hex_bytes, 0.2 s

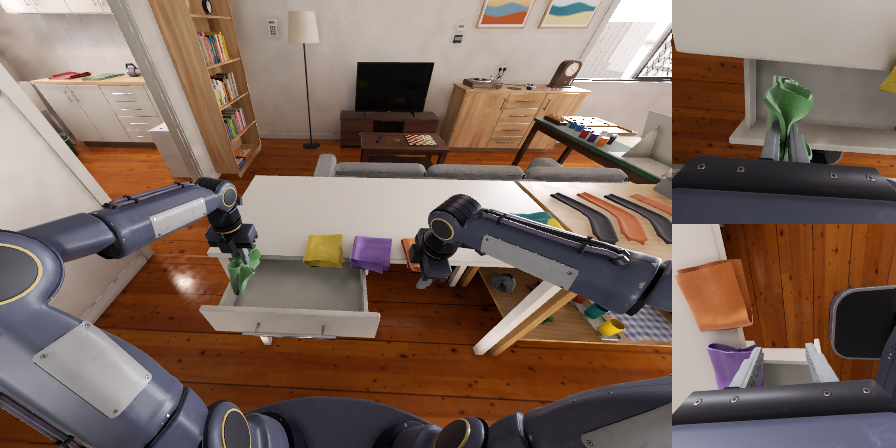R 213 473 347, 2 98 20, -5 20 -98, 56. L -267 501 413, 0 100 0, 100 0 -5, 9. Base. Camera 1427, 0 66 75, 100 0 0

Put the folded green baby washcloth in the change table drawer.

8008008008008008007EA7FD7FC8C381E7F77FBF3D800800800
